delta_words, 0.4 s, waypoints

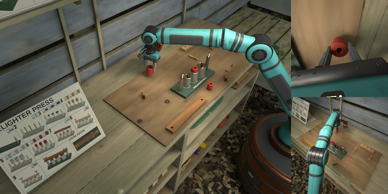R 26 885 1142, 0 100 1, -88 0 47, 45. Camera 960, 0 70 71, 100 0 0

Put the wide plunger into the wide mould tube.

R right 142 up 82 away 3 cw 4 close 9
